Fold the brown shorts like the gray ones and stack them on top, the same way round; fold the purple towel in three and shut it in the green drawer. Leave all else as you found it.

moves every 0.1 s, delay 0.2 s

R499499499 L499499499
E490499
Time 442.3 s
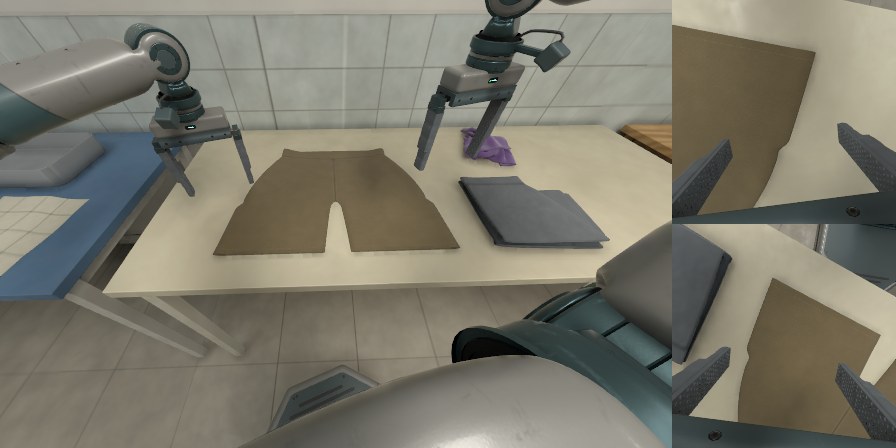C549 R560572357500600500406500466128e622484301 L429592360500600500406500466128e374536296 E479549

E465497
E431494
L500499498 E399491
E381489
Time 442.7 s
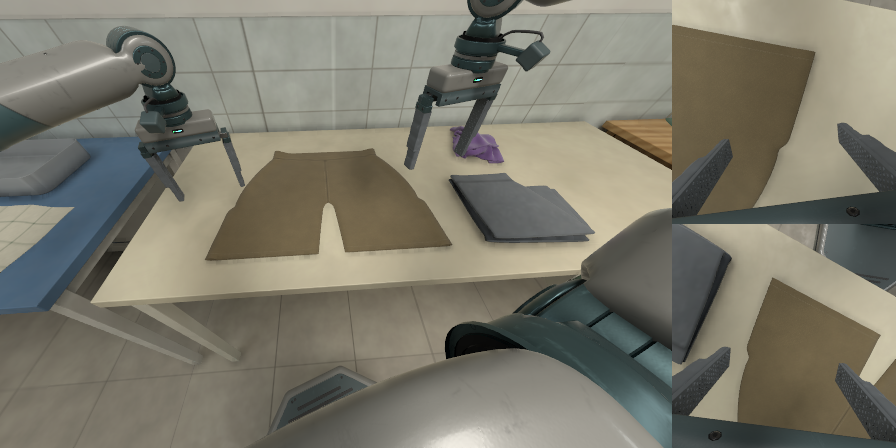C548 R539572365500600500413500451128e609484320 L409592347500600500413500451128e365536275 E470548

E380489
E398490
E432494
hold
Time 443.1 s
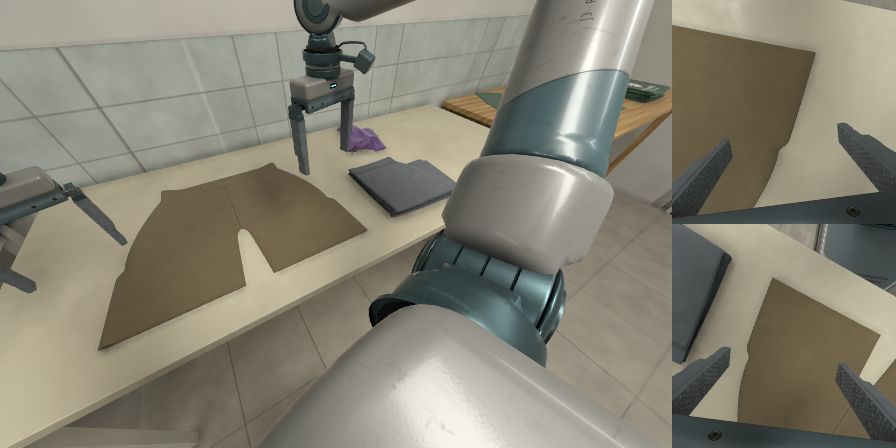C546 R478573369500600500442500419128e561485357 L369593298500600500442500419128e359537214 E445546

hold
hold
hold
hold
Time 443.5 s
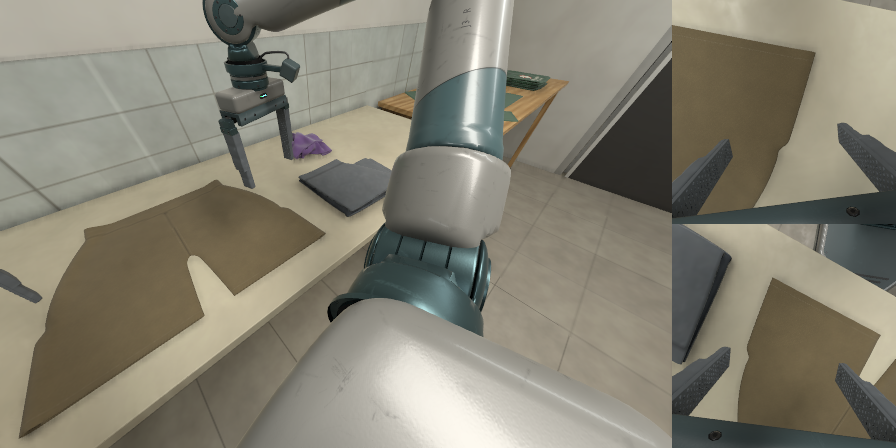C545 R461573365500600500452500412128e544485364 L361593281500600500452500412128e362537197 E438545

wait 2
B504494500
B511483500
R501500501 B520470500
B527459500
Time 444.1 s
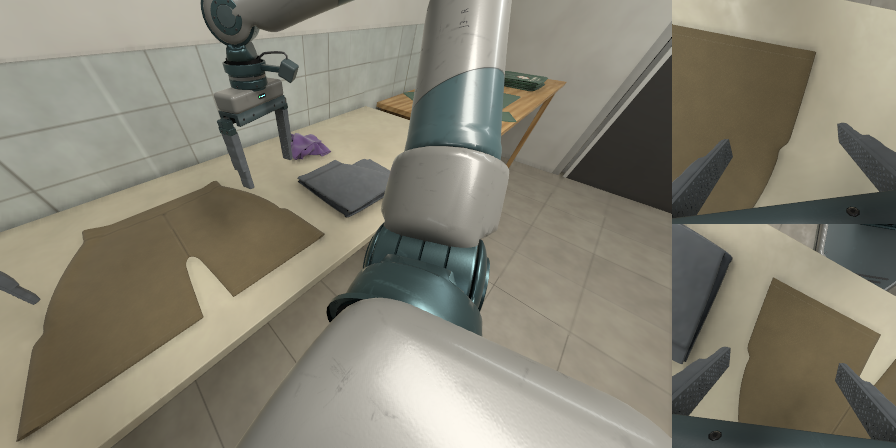C545 R461572366500600500452500412128e544486366 L361593282500600500452500412128e362538199 E438545

B531453500
B531454500
B527460500
B520470500
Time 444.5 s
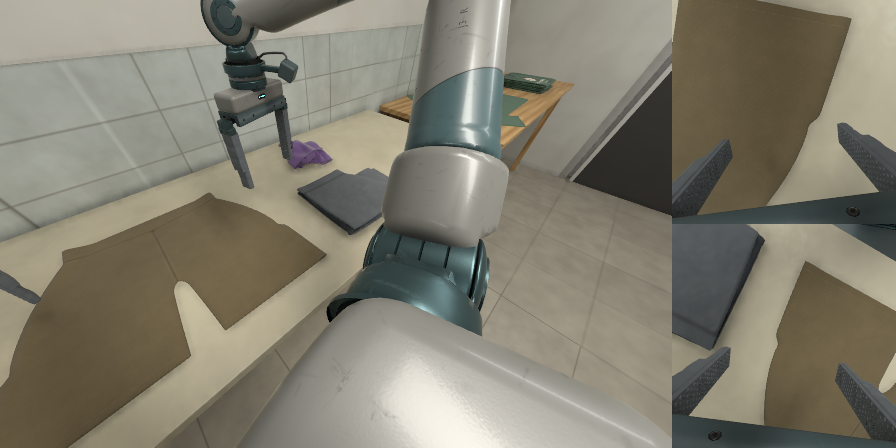C546 R461574365500600499452499412128e544485363 L361593281500600499452500412128e362537196 E438545

B511484500
hold
hold
hold
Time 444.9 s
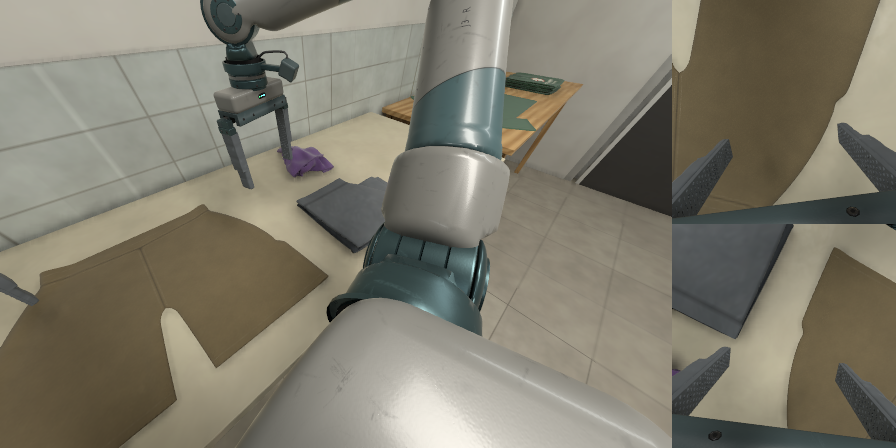C546 R462573364500600499452499412128e545485362 L361593280500600499452500412128e362537195 E438545

hold
hold
hold
hold
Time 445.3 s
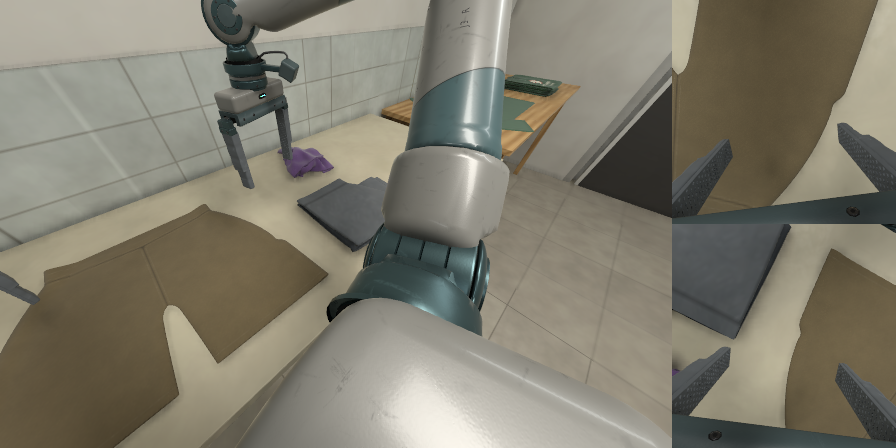C545 R461573365500600500452500412128e545486364 L361593281500600500452500412128e362537197 E438545

hold
hold
hold
hold
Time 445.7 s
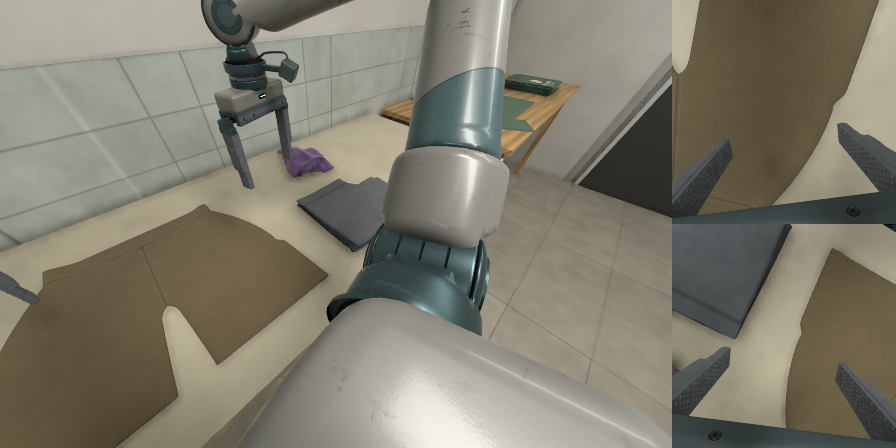C545 R462573365500600500452500412128e545485364 L361593281500600500452500412128e362537197 E438545

E509500
E533503
E567506
E601510
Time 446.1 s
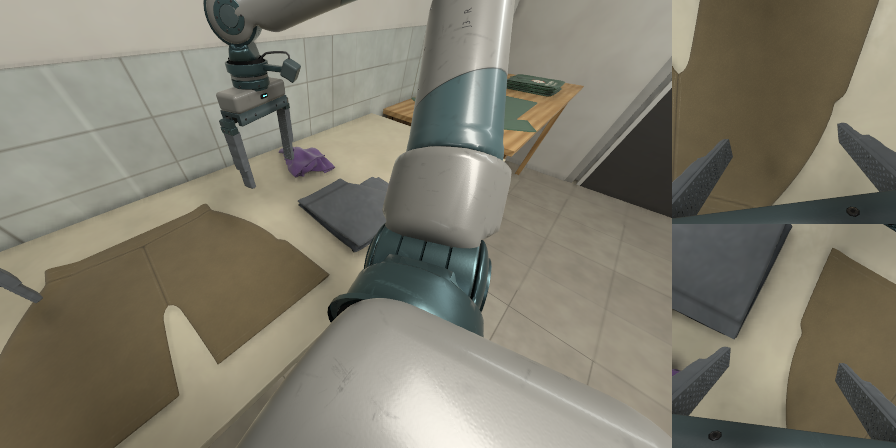C546 R466573367500600500449500414128e549485362 L363593286500600500449500414128e361537202 E440545

E625513
E634514
E627513
E603510
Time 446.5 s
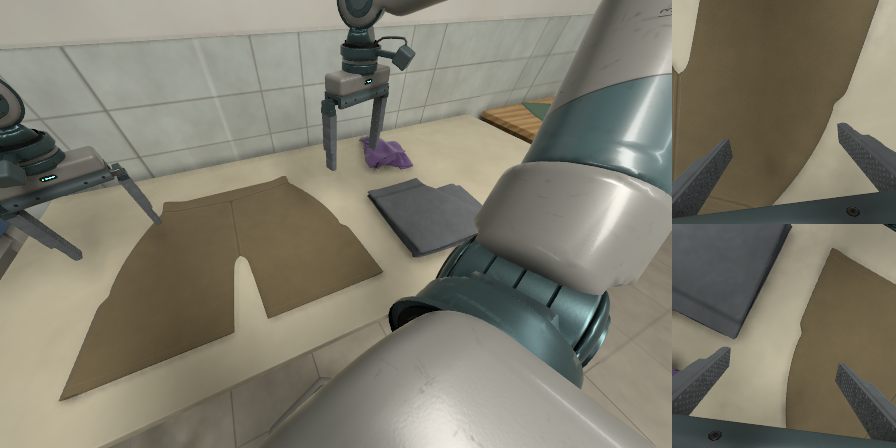C549 R541572365500600500412500452128e610484318 L410592348500600500412500452128e366536276 E471548

E567506
hold
hold
hold
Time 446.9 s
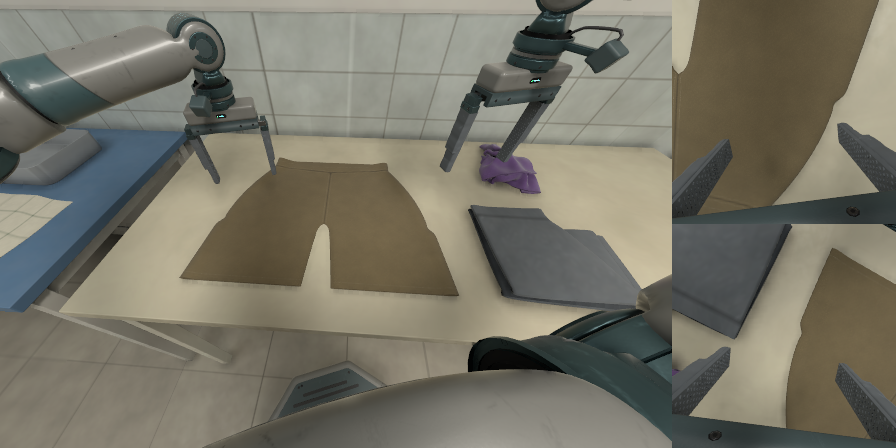C550 R577571348500600500402500479128e630484284 L447591368500600500402500479128e384536312 E487550

hold
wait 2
L493504489500503500491
L487508478500507500477
L480514466500511500500
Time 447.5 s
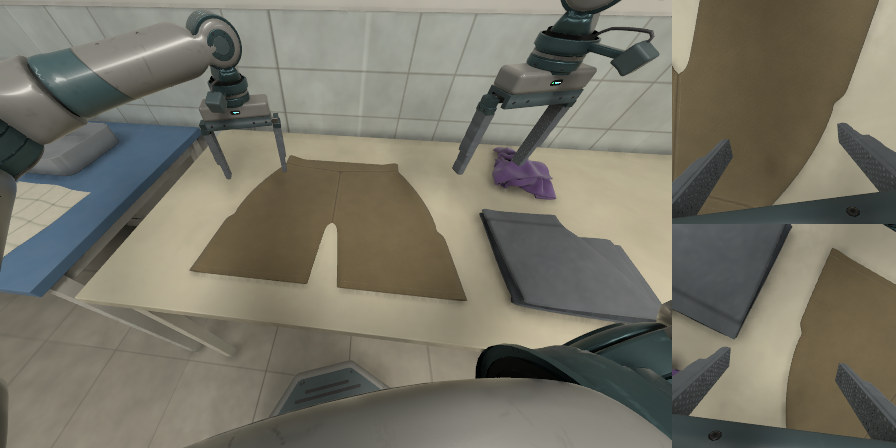C550 R578571346500600500402500480128e631484282 L449591368500600500402500481119e385536314 E488550

L476517458500514500484
L473520452500516500500
L471522448500517499484
L469523446499518499500
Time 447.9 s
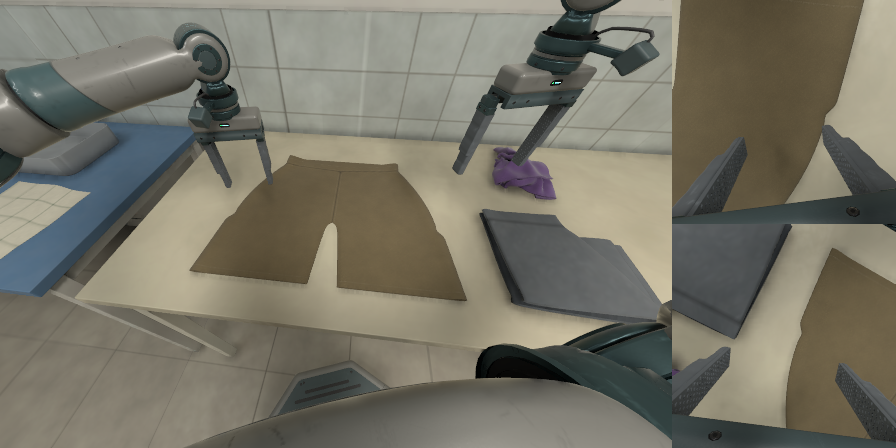C550 R578571346500600500402500480128e631484282 L443596359500600500400500492089e374540307 E488550

L468523445499518500487
L470523447499518500500e462515462
L472522450499517500490e467511463
L475519456499515500500e472510466
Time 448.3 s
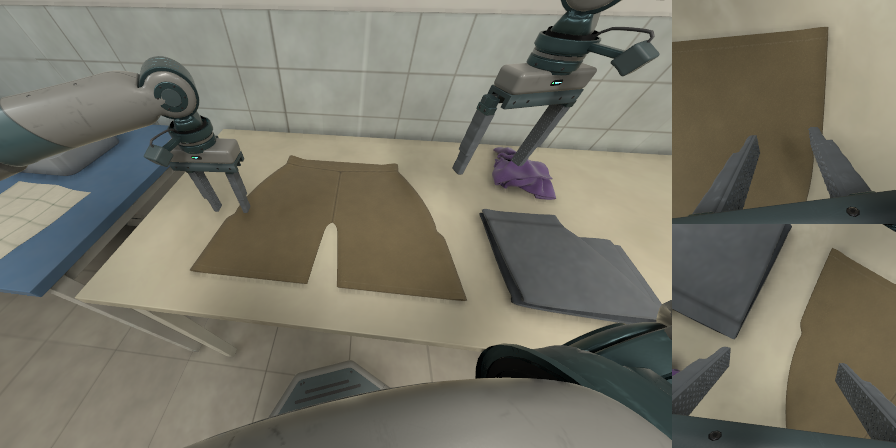C550 R578571346500600500402500480128e631484282 L432604340500600501401500514060e360545296 E488550

L479516462499513500500
L486510475
hold
hold
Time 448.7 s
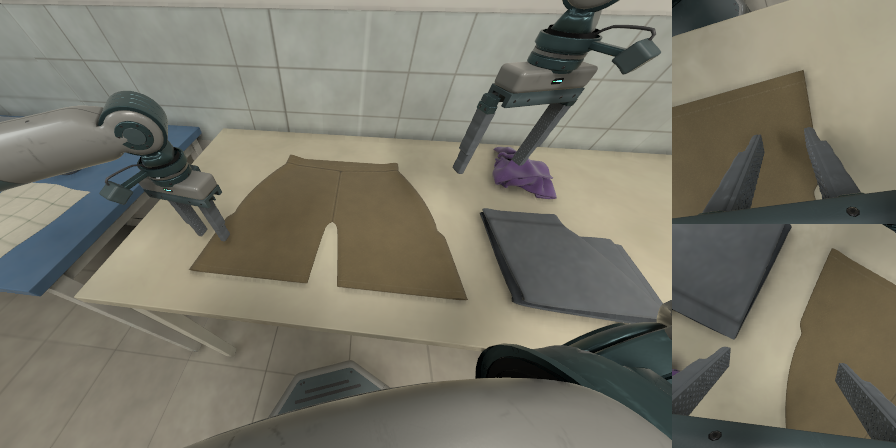C550 R578570346500600500402500480128e631484282 L426609329500600501404500528050e352547285 E488550

L499500498
hold
hold
hold
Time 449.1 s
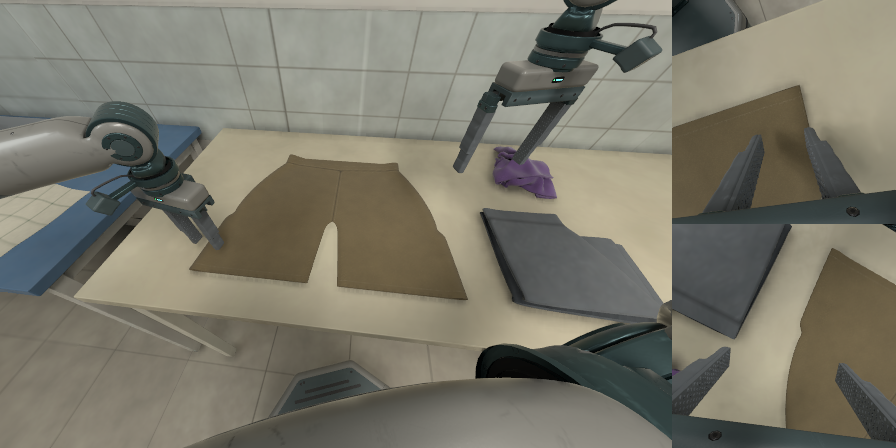C550 R578570347500600500402500480128e631484282 L424610327500600500405500530050e351548284 E488550

hold
L500498498
hold
hold
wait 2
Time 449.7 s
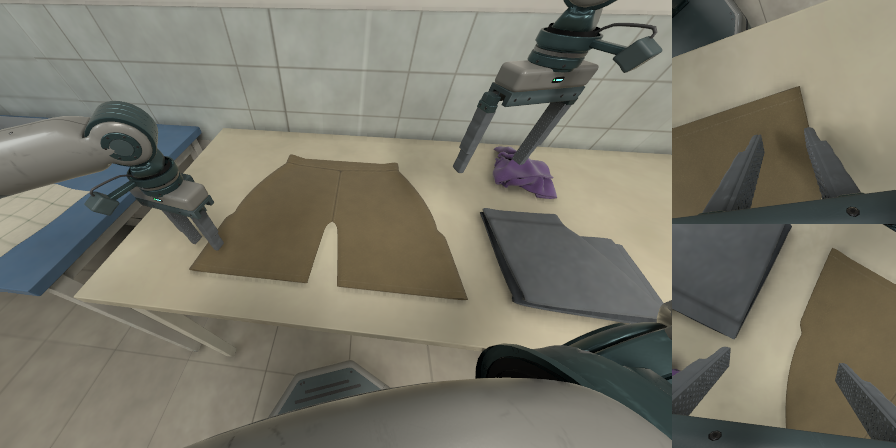C550 R578570347500600500402500480128e631484282 L424609327500600500405500530050e351548284 E488550

hold
R501499499
R503498500501501501500
R506498501501502501500
R509497502502503502500
R512497503502504502500
R514497504502505503500
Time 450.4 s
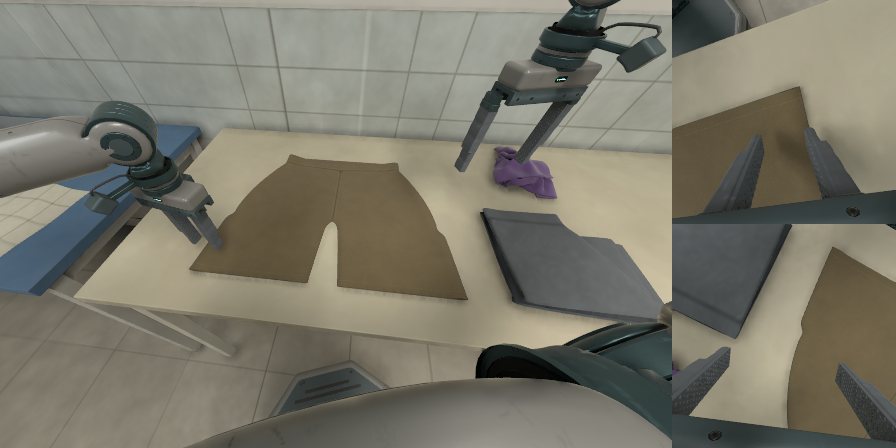C550 R580570347498600501402499482128e632485281 L424609327500600500405500530050e351548284 E488550

R517498504502506504500
R519498505503506505500
R522499505503507505500
R524499506504507505500
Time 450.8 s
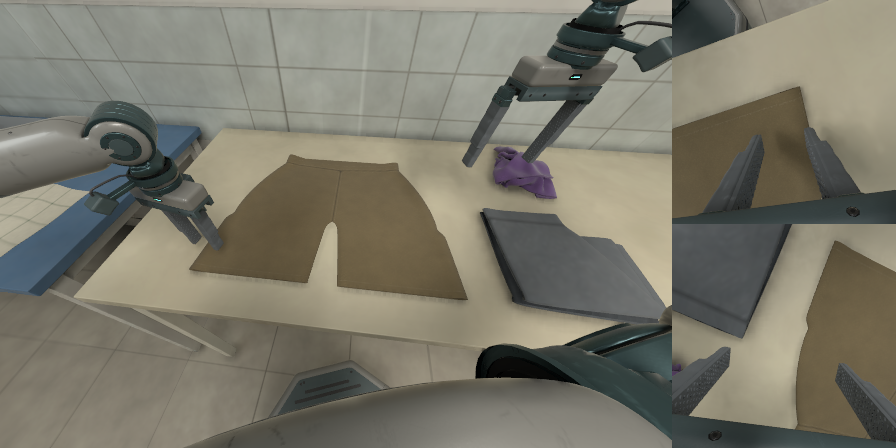C550 R585570349495600503401495488128e637489277 L424609327500600500405500530050e351548284 E488550

R526501507504508506500
R527503507504509507500
R528506507503509508500
R528508508503509508500e525536490
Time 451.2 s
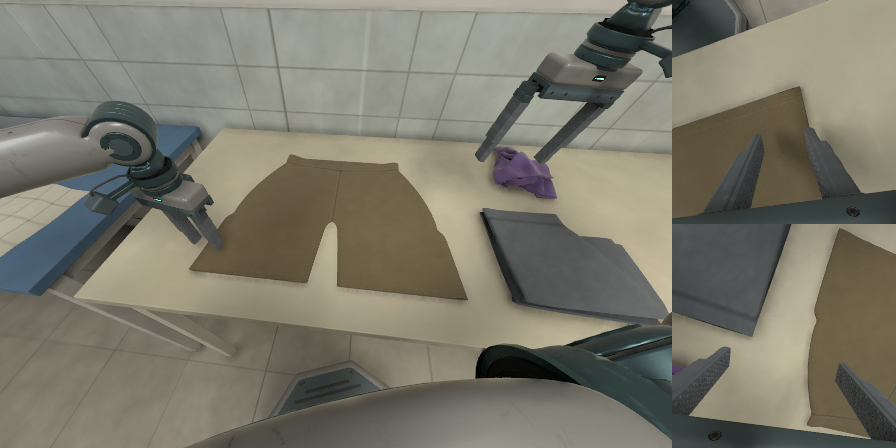C550 R593570351488599508401488496128e645497272 L424609327500600500405500530050e351548284 E488550

R527511508503509508500e524540492
R525514509502509509500e523544494
R523518510502509509500e521548496
R519521511501508510500e519551498
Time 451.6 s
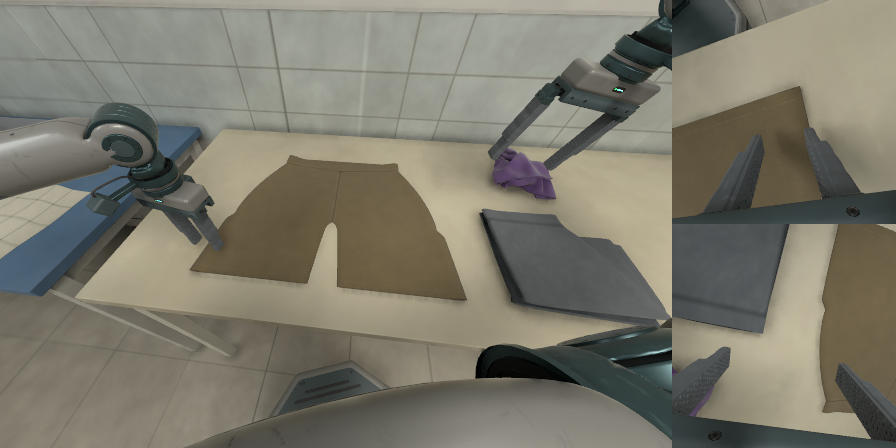C550 R602574354479597513402479505128e653511268 L424610327500600500405500530050e351548284 E488550

R515524513501508510500e516554503
R510527515501507511500e513555506
R505530517500506511500e510559511
R498532519500504511500e506560517
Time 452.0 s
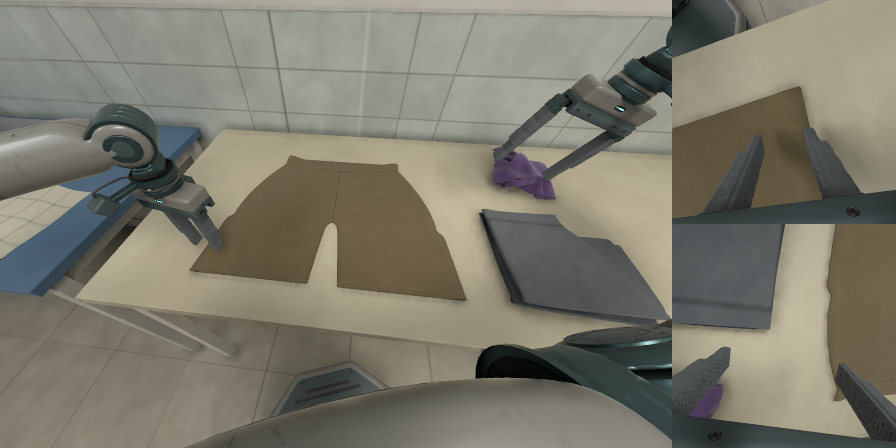C550 R608583359468593517407465514128e658528268 L424610327500600500405500530050e351548284 E488550

R491534521499503510500e502562523
R483534524499502510500e497564527
R476534526499500510500e492562534 Le500500500
R467532529499499509500e487560538
